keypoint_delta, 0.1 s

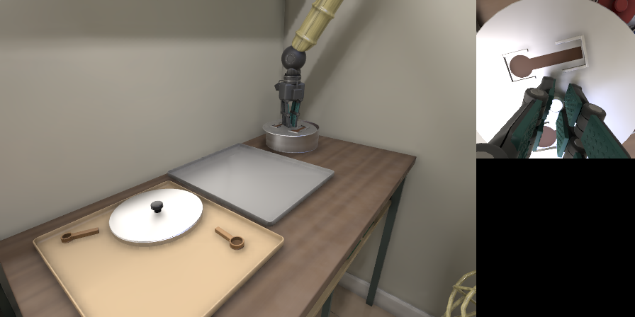R 196 288 1023, 0 100 0, 95 0 30, 14. Base. Camera 408, -1 40 92, 100 1 0

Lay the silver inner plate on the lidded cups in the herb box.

R502498506514500505487500497 B500500500
